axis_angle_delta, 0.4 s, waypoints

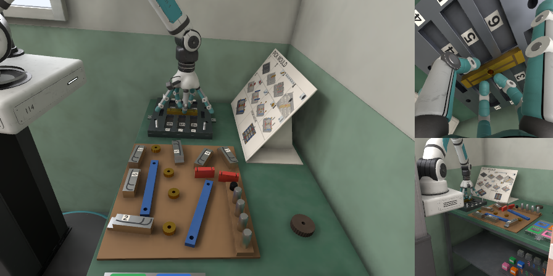R 470 325 61, -2 -1 -100, -20 98 -1, 33, tips 0 -23 146, 100 -32 140, 14 22 147, -14 20 146, -102 -33 138. Base. Camera 600 -517 502, -3 83 -56, 99 9 8

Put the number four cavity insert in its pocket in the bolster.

position: 4.5 -11.2 2.6; rotation: 0.02 -0.02 1.00 26.8; gripper: 3.3; thumb: 0.0 -0.1 0.0; index: 1.1 -0.4 -0.9; middle: 0.1 -0.2 -0.1; ring: 0.0 0.0 0.0; little: -1.0 -0.3 -0.8
base: 0.0 0.0 0.0
